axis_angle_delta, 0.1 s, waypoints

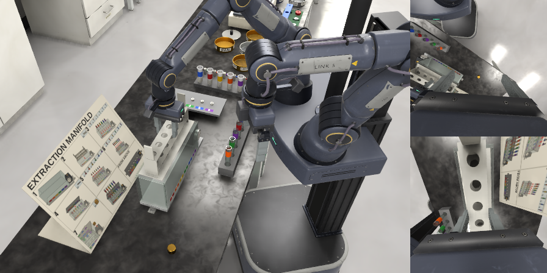R 531 17 223, 0 0 -100, 87 -50 0, 43. L 340 291 432, 0 0 -100, 0 100 0, 110. Base. Camera 577 923 1115, -13 -69 -71, -98 18 0

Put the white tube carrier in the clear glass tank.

right position: 0.0 0.1 -0.3; rotation: -0.06 -0.34 0.94 0.4; gripper: 3.3
left position: 0.0 0.0 0.0; rotation: 0.66 -0.75 0.04 0.1
base: 0.0 0.0 0.0
